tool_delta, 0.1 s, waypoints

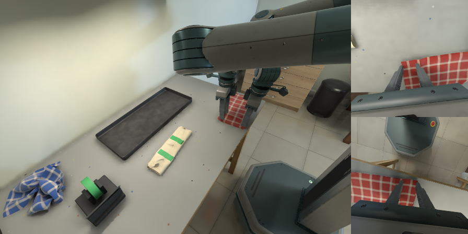R 305 568 582, -6 100 5, -52 1 -86, 44. L 215 567 634, 7 100 -5, 51 0 86, 43. Base. Camera 1378, -3 67 74, 100 5 0

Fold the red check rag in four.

R500501509500500500500 L502499509501501499500 B500500500
